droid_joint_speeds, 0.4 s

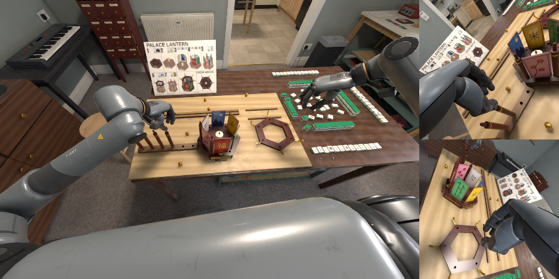R joints -13 76 27 109 107 -80 -45, 452 -442 267, 1 0 -100, 57 82 1, 11, tips 17 33 123, 25 60 125, 6 60 124, -13 40 67. L joints 24 55 -35 138 40 -76 37, 480 103 219, 2 -1 -100, -86 51 -2, 19, tips 16 -29 124, 25 -64 124, 6 -64 124, -13 -41 67. Torso joints 646. Base. Head -8 58. Camera 119 -10 646, 53 -8 -84, -14 -99 0

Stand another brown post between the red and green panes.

[0.00, 0.00, 0.00, 0.01, 0.00, 0.00, 0.00, 0.89, 0.000, 0.000, 0.000, 0.000, 0.000, 0.000, 0.000, 0.000, 0.000, 0.000, 0.000, 0.000, -0.10, 0.08, 0.09, -0.04, 0.06, 0.10, -0.10, 0.81, 0.000, 0.000, 0.000, 0.000, 0.000, 0.000, 0.000, 0.000, 0.000, 0.000, 0.000, 0.000, 0.000, 0.000, 0.000, 0.000, 0.00, 0.00]
